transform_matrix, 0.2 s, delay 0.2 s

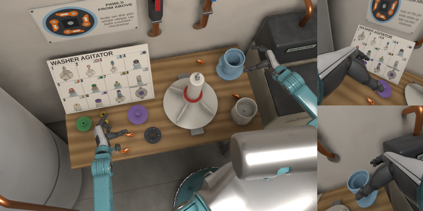R 473 -361 215, 63 54 -55, 65 -76 -1, 96, tips 15 -12 123, 21 106 124, 4 106 125. L 524 269 190, 28 -77 -57, -94 -33 0, 64, tips 15 7 124, 15 -100 125, 6 -44 74. Base. Camera 109 316 1541, 27 -17 -95, -52 -86 0
right matrix: 0.424 0.646 0.635 0.473 0.351 -0.763 0.542 -0.361 0.835 -0.007 -0.550 0.215; gripper: 0.096; thumb: 0.015 -0.012 0.123; index: 0.021 0.106 0.124; middle: 0.004 0.106 0.125
left matrix: 0.191 -0.942 0.275 0.524 -0.539 -0.335 -0.773 0.269 0.820 -0.001 -0.572 0.190; gripper: 0.064; thumb: 0.015 0.007 0.124; index: 0.015 -0.100 0.125; middle: 0.006 -0.044 0.074
base: 0.000 0.000 0.000

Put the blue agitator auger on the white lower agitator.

right matrix: 0.421 0.646 0.636 0.481 0.361 -0.763 0.536 -0.357 0.832 0.004 -0.555 0.207
left matrix: 0.190 -0.942 0.275 0.524 -0.539 -0.335 -0.773 0.269 0.820 -0.001 -0.572 0.190; index: 0.015 -0.101 0.125
